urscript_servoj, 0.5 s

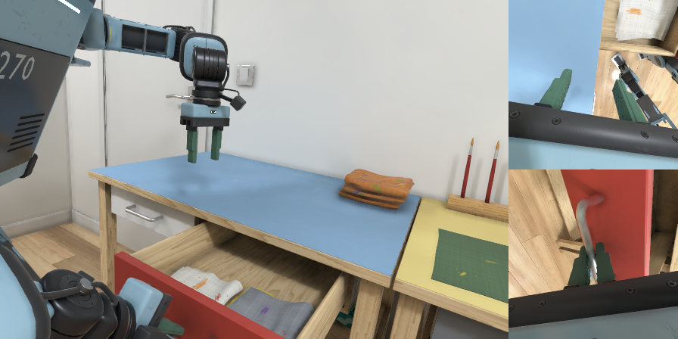R joints 47 61 -85 114 -21 -19 -23, 353 -185 696, 52 56 -64, 43 47 77, 10. L joints 116 38 -105 121 86 -77 33, 398 138 909, 0 0 -100, -77 -63 0, 60. Torso joints 442. Base. Camera 375 -586 1058, 19 95 -23, 98 -18 9
servoj([0.8230, 1.0626, -1.4783, 1.9858, -0.3659, -0.3336, -0.3958]) # right
rq_move(232) # right
servoj([2.0241, 0.6582, -1.8367, 2.1105, 1.4930, -1.3483, 0.5701]) # left
rq_move(116) # left
set_torso([0.442])
set_base([0.000, 0.000, 0.0000])

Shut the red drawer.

servoj([0.9254, 0.9809, -1.5393, 1.9481, -0.2606, -0.3751, -0.4454]) # right
rq_move(243) # right
servoj([2.0232, 0.6590, -1.8372, 2.1094, 1.4928, -1.3475, 0.5681]) # left
set_base([0.000, 0.000, 0.0007])
